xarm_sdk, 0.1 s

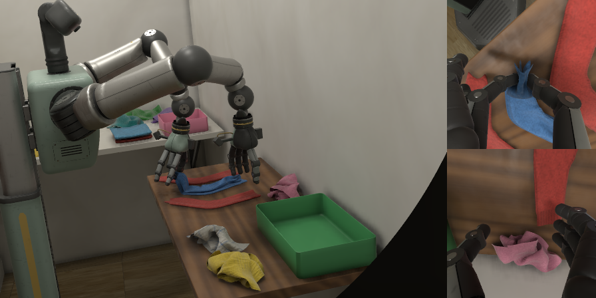R 545 -194 101, 0 0 -100, -11 99 0, 89, tips 0 -54 145, 23 53 146, 0 53 147, -23 53 147. L 375 57 60, -20 9 -98, 71 70 -8, 5, tips 0 13 144, 23 -77 145, 0 -9 144, -23 -84 143. Base. Camera -3 -1859 686, 27 92 -27, 95 -30 -9
right.set_servo_cartesian([544.5, -194.3, 101.3, -179.9, 0.2, -173.6])
right.set_gripper_position(602)
right.move_thumb(0.0, -54.3, 145.1)
right.move_index(23.0, 52.7, 146.4)
right.move_middle(0.0, 52.8, 146.7)
right.move_ring(-23.0, 52.8, 146.7)
left.set_servo_cartesian([375.4, 56.7, 59.9, -175.1, -11.7, 133.6])
left.set_gripper_position(32)
left.move_thumb(0.0, 13.2, 143.6)
left.move_index(23.0, -77.3, 145.0)
left.move_middle(0.0, -9.2, 144.5)
left.move_ring(-23.0, -83.6, 143.3)
base.move(0.0, 0.0, 0.0)

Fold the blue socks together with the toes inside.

right.set_servo_cartesian([544.8, -194.0, 101.2, -180.0, 0.1, -173.6])
right.set_gripper_position(608)
right.move_thumb(0.0, -54.1, 145.0)
right.move_index(23.0, 53.1, 146.3)
right.move_middle(0.0, 52.4, 146.6)
right.move_ring(-23.0, 52.4, 146.7)
left.set_servo_cartesian([391.8, 47.3, 63.8, -173.7, -14.9, 133.3])
left.set_gripper_position(0)
left.move_thumb(0.0, 9.8, 142.5)
left.move_index(23.0, -78.0, 145.1)
left.move_middle(0.0, -4.1, 142.4)
left.move_ring(-23.0, -87.6, 140.6)
base.move(0.1, 0.1, 0.0)
